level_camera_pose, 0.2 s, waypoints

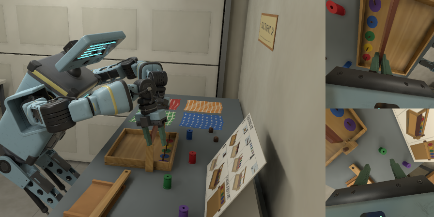R -9 487 1046, 24 96 -12, 82 -26 -51, 57. L -12 516 1329, 0 100 1, -99 0 12, 7. Base. Camera 662, 1 32 95, 100 -3 0
R498622511524596488582474449057 L497629582500600501401500512007 B500500500

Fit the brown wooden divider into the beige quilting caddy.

R504633507507600494571490430057 L497638582500600501401500513000
